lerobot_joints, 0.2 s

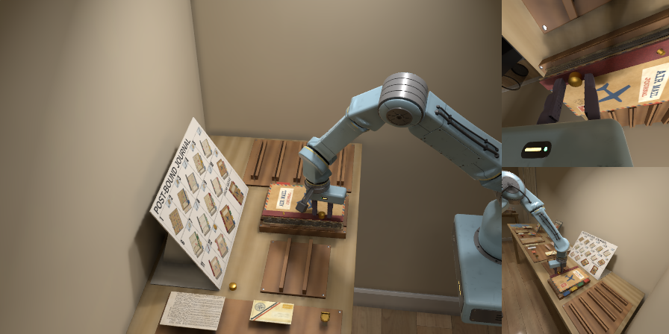R joints -9 44 -24 106 19 42 55, 560 -66 69, 0 0 -100, 99 -15 0, 31. Torso joints 584. Base. Camera 455 1249 1240, 17 -78 -61, -98 -17 -5
{"j1.pos": -9.5, "j2.pos": 44.2, "j3.pos": -24.3, "j4.pos": 106.0, "j5.pos": 18.5, "j6.pos": 41.8, "j7.pos": 55.0, "grip.pos": 43, "t1.pos": 583.7, "forward.pos": 0.0, "left.pos": 0.0, "turn_left.pos": 0.0}

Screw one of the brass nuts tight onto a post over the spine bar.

{"j1.pos": -4.7, "j2.pos": 42.8, "j3.pos": -16.3, "j4.pos": 106.1, "j5.pos": 9.9, "j6.pos": 39.7, "j7.pos": 35.0, "grip.pos": 43, "t1.pos": 583.7, "forward.pos": 0.0, "left.pos": -0.2, "turn_left.pos": 0.0}
